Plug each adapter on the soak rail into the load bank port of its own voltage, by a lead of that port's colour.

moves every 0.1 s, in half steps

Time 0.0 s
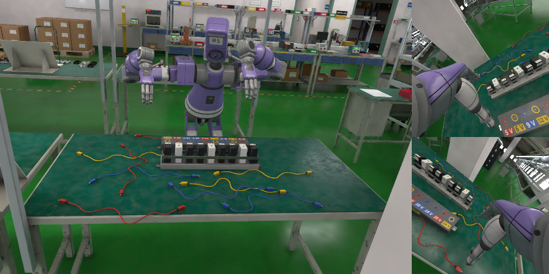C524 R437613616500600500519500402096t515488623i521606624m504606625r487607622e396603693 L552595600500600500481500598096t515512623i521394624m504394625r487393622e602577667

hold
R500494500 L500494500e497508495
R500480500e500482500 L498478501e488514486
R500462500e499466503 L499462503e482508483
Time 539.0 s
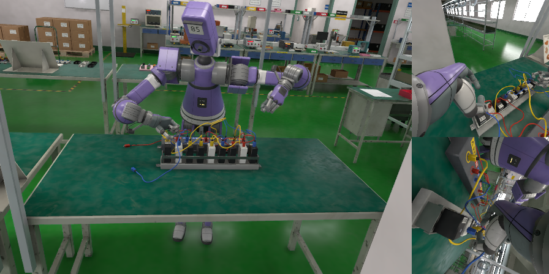C524 R476636556577542452550508586009t518530606i518564608m507543574r490540566e403629622 L567603566444582509513498599009t517470607i518436608m506457574r490460566e629587650

R483486511
R493492504
hold
hold
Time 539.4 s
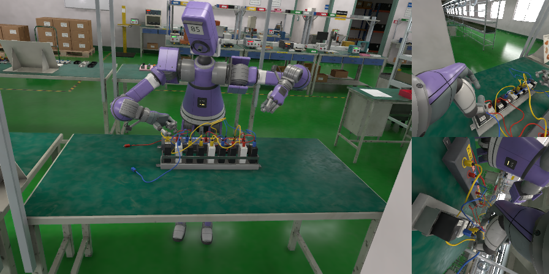C524 R474634557577542452550508586009t518530606i518564608m507543574r490540566e401628623 L567603566444582509513498599009t517470607i518436608m506457574r490460566e629587650

hold
hold
R487488502500502500500 L502500496496504501500t500502500i499499500
R473472503502506499500 L505500489491508501500
R462462508508512497500 L505502485489512502500i500499500
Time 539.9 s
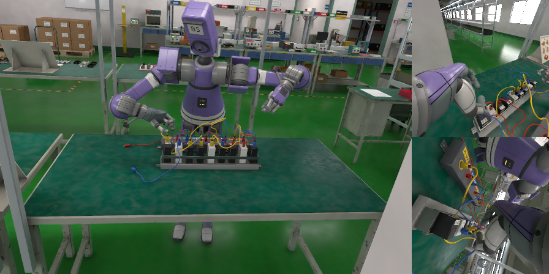C524 R470630558575543450552507585009t518530606i518564608m507543574r490540566e399626624 L568603564444582507517502599011t517471607i517435608m506457574r490460566e629587650

R454458511514518496500 L503504483488512503500
R453458512517524493500e460472541 L502504484489510502500
R457464514519528492500 L501504490493506500500
R459470515521530491500 L501504494
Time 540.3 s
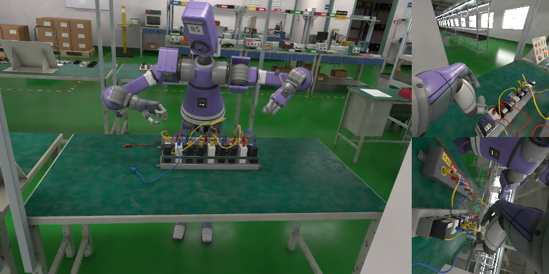C524 R460622560567547442568493573009t518530606i518564608m507543574r490540566e391621632 L568604561444582506523509597011t517472607i518435608m506457574r490460566e629586649

R466476513519530490500
R467478512519530490500
R470480513519528490500
R473482513521528488500
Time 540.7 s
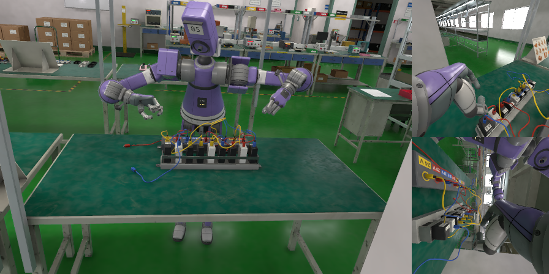C524 R453617563557551436581478554009t518530606i518564608m507543574r490540566e385615643 L568604561443582506523509597011t517472607i518435608m506457574r490460566e629586649

R474484512521530488500e475458550
R476486511521528488500e477454549
R476486511521528488500e482458545
R477488508521528488500e490478543
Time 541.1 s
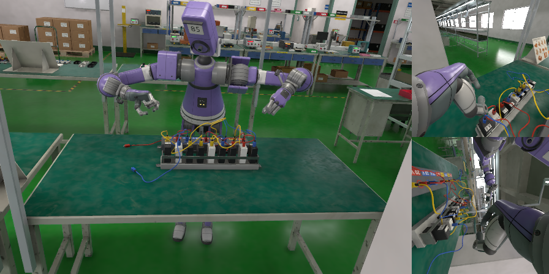C524 R447614565547558433588463529009t518530606i518564608m507543574r490540566e380606654 L568605561443582506523509597011t517472607i518435608m506457574r490460566e629586649

R479488509520528487500e496492538
R479488509520526487500e499500539
R478490510522526486500e501500538
R479490509522526486500e503506534
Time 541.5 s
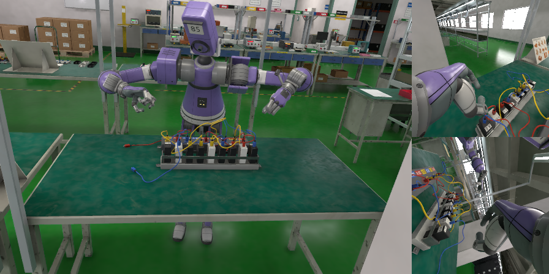C524 R442612567540564434587451505009t518530606i518564608m507543574r490540566e380605663 L568604561443582506523509597011t517472607i518435608m506457574r490460566e629586649

R481490508523528487500e504506531
R480490506522528486500e503502529
R481492508522526486500
R481492508523526485500
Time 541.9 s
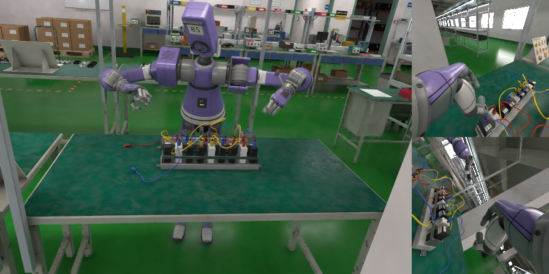C524 R437610569534571438580444478009t518530606i518564608m507543574r490540566e380606669 L568604561444582506523509597011t517472607i518435608m506457574r490460566e629587649

R483490507523526485500
R483492507523524485500
R483494507523524485500
R484494505523524485500
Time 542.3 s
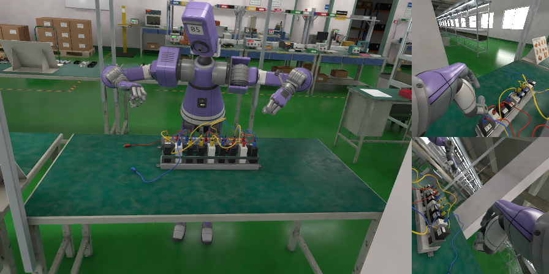C524 R433609571531578446566441454009t518530606i518564608m507543574r490540566e381605674 L568604561444582506523509597011t517472607i518435608m506457574r490460566e629587649

R486494504524524486500
R486494504524524486500
R486494504525524484500
R483494504525522484500
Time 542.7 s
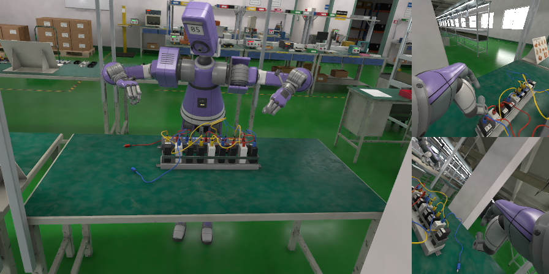C524 R430608572532584455549445432009t518530606i518564608m507543574r490540566e381602676 L568604561444582506523509597011t517472607i518435608m506457574r490460566e629587649

R485494503526522485500
R488496503526522485500
R488496503526522485500
R488496503527522487500
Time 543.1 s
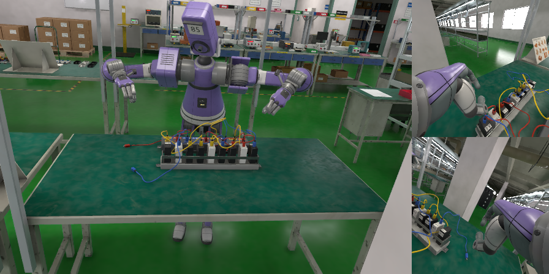C524 R427607573535588467531456416009t518530606i518564608m507543574r490540566e380600676 L568604561444582506523509597011t517472607i518435608m506457574r490460566e629587649

R488496503527522487500
R487498502529522486500
R488498500529520486500
R491498501527520487500
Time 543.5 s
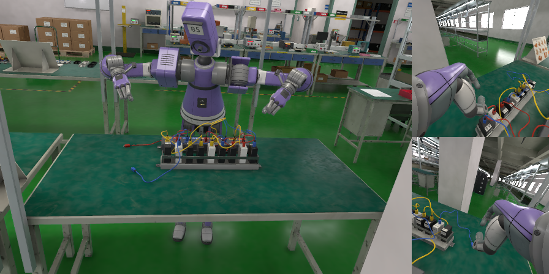C524 R425606574540589480512473404009t518530606i518564608m507543574r490540566e379597673 L568604561444582506523509597011t517472607i518435608m506457574r490460566e629587649

R491498501527520487500
R490498499528520489500
R493498500527518490500
R494500499522514490500
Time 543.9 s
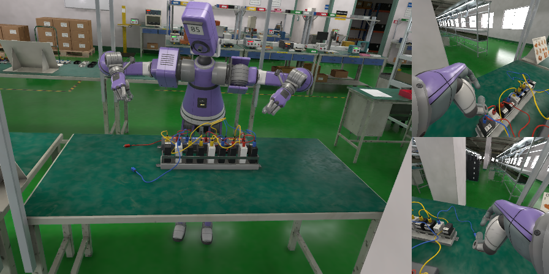C524 R423606575546588492497493400009t518530606i518564608m507543574r490540566e378593669 L568604561444582506523509597011t517472607i518435608m506457574r490460566e629587649

R497502499517510493500
R497502499512508497500
R499502498508504497500
R500502500
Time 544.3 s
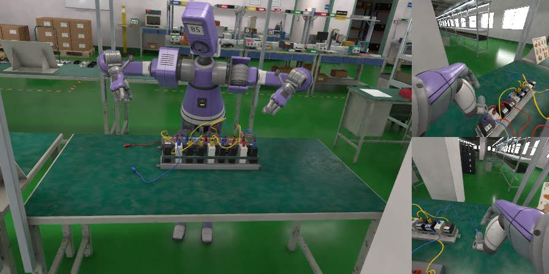C524 R423607575549587498492502400009t518530606i518564608m507543574r490540566e377590667 L568604561444582506523509597011t517472607i518435608m506457574r490460566e629587649

hold
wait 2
B500499500
B499497499
B499493498
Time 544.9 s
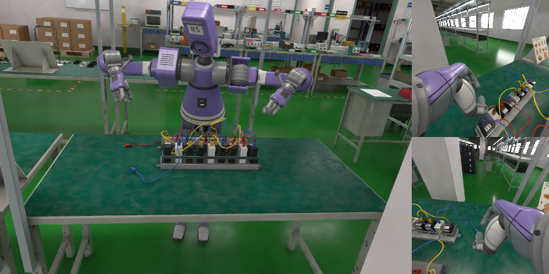C524 R423607575549587497492502400009t518530606i518564608m507543574r490540566e377590667 L568605561443582506523509597011t517472607i518435608m506457574r490460566e629587649

B498490497
B498486496
B497483495
B497480495
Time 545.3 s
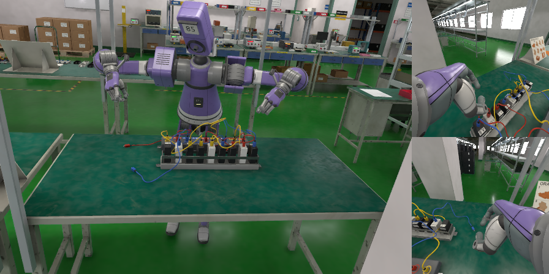C524 R416607577549587497491502400009t518530606i518564608m507543574r490540566e371590670 L561604562444582506524509597011t517472607i518435608m506457574r490460566e623587648

B496477494
B496474493
B495472492
B495470491
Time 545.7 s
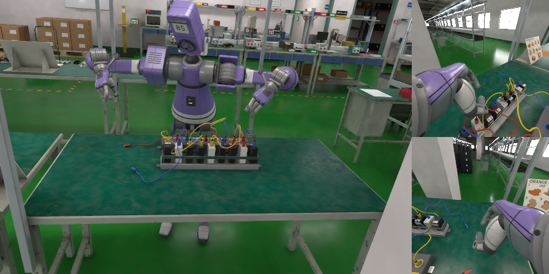C524 R403607582549587496489502401009t518530606i518564608m507543574r490540566e360590675 L547604563444582508526509596011t517472607i518435608m506457574r490460566e611587649

B495468490
B494467490
B494465490
L498498501 B494463490
